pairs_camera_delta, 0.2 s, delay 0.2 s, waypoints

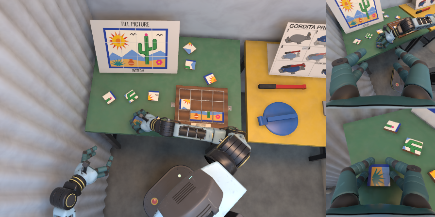R -137 55 1378, -70 -15 69, 44 -86 26, 21, tips 19 -19 130, 19 18 129, -19 28 131, -19 -37 131. L -246 193 1093, 42 -51 75, 86 49 -14, 61, tips 19 39 131, 19 -38 131, -19 -39 131, -19 39 131. Base. Camera 1368, 0 -29 -96

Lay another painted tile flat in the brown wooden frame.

R: position x=+99 y=-46 z=-39 rotation rx=-0.5 ry=-1.6 rz=-7.1 grip=-1 thumb thumb_x=+0 thumb_y=+0 thumb_z=+0 index index_x=+0 index_y=+0 index_z=+0 middle middle_x=+0 middle_y=-9 middle_z=-2 ring ring_x=+0 ring_y=+10 ring_z=-1 | L: position x=+1 y=+0 z=-1 rotation rx=-0.2 ry=-0.5 rz=-0.5 grip=-1 thumb thumb_x=+0 thumb_y=+0 thumb_z=+0 index index_x=+0 index_y=+0 index_z=+0 middle middle_x=+0 middle_y=-1 middle_z=+0 ring ring_x=+0 ring_y=+0 ring_z=+0 | base forward=+0 left=+0 turn_left=+0.0
